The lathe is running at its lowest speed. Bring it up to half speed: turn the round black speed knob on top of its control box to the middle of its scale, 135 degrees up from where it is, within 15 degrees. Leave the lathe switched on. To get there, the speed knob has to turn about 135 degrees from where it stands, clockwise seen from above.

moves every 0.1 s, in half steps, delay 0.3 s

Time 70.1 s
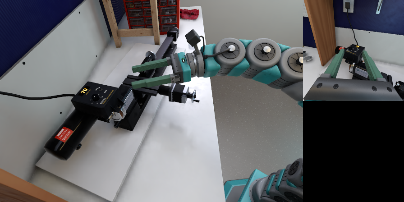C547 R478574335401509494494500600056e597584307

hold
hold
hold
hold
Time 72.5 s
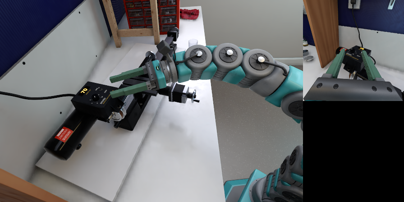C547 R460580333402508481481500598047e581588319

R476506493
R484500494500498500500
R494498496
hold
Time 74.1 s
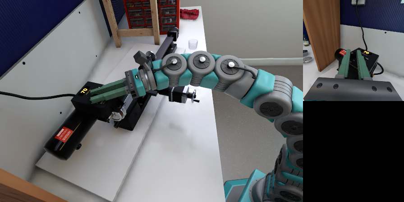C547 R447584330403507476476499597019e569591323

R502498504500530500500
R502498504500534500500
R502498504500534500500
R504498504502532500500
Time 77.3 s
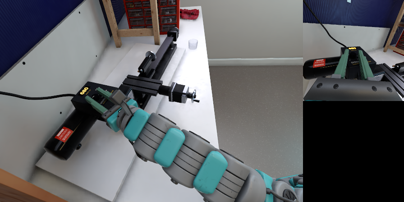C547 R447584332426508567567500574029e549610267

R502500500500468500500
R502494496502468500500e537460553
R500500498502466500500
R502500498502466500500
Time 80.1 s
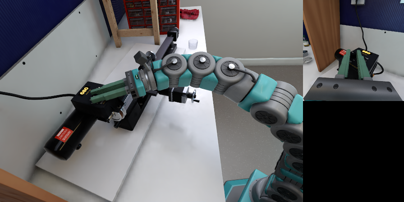C547 R447584330403507478478500597019e567591317

R502496504500538500500
R502496504500536500500
R504496504500536502500
R504494504502536502500
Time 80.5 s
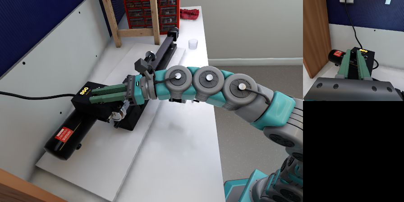C547 R447584330400507502502500600019e569591300

R504494504502536500500
R504494504500536500500e454548439
R504494504500536502500e455542455
R504494504502534502500e459534467
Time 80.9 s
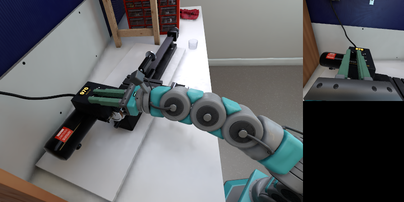C547 R447584331404507527528501596019e563598280

R504494504502532502500
R504494504502530502500
R504494504500530502500
R504494504500528502500e462506503
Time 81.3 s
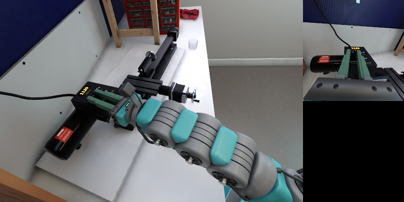C547 R447584332417508555556500583019e553607269

R504494504502526502500
R502494502500524502500
R502492502500518502500
R502494504502514502500
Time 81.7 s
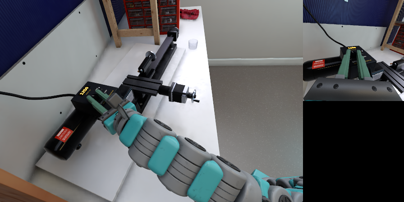C547 R447584332432508573573500568019e545611266

Re492492516
R502494502500502500500
hold
hold
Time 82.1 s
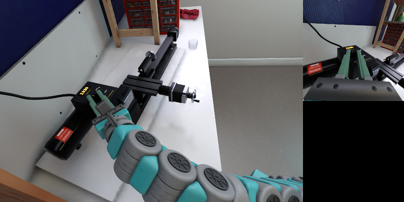C547 R448584332444507583583500556019e539610269

hold
R502500502500500500500
hold
hold
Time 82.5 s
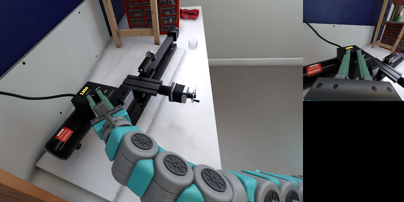C547 R448584332445507583584500555019e539608271

hold
hold
R502500502500500500514
hold
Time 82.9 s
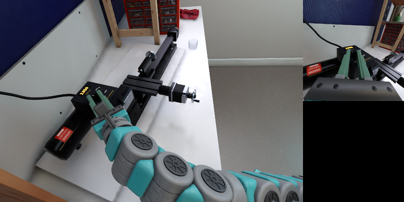C547 R448584332445507583584500555019e539609271

hold
hold
hold
hold
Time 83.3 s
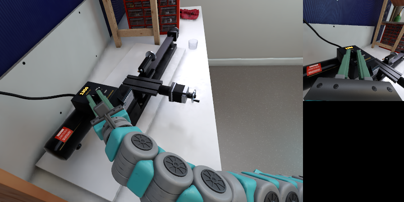C547 R448584332445507584584500555019e539609271

hold
hold
R508492496
R512488488e504500482
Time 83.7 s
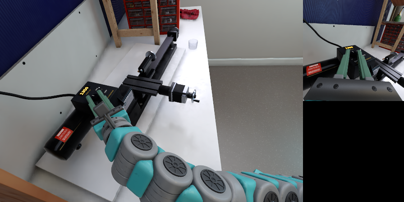C547 R447584332446507584584500555022e539609271

R518486480500498500528e509500474
R527484471e519498474
R535482463e525494471
R543478457e531492467
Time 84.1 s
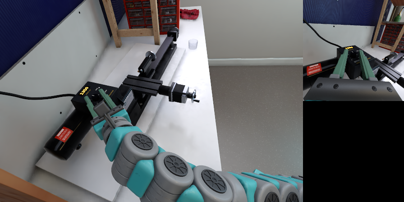C547 R448583332445507583584500555033e539609269

R549474457e533488465
R547474463e533488469
R541478469e527488477
R531484477e522492489
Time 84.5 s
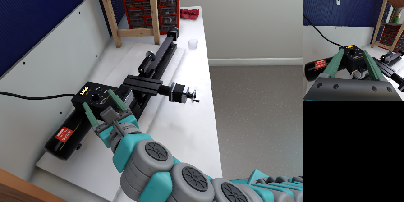C547 R455580324444507583583500556061e545608263

R520488487e514492498
R510494496e504496502
hold
hold
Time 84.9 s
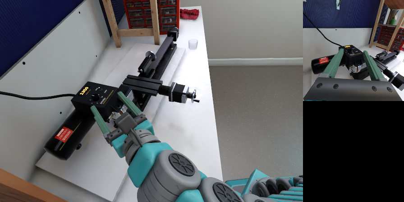C547 R463575316444507583583500556061e552605257

hold
hold
hold
hold
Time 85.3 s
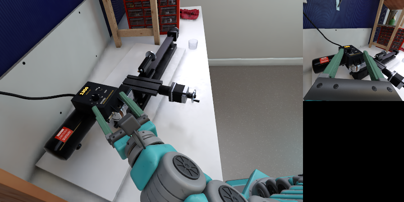C547 R464575316445507583583500555061e553605257

hold
hold
hold
hold
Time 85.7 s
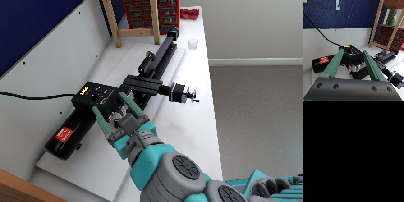C547 R464575316445507583583500555061e552605257

hold
hold
hold
hold
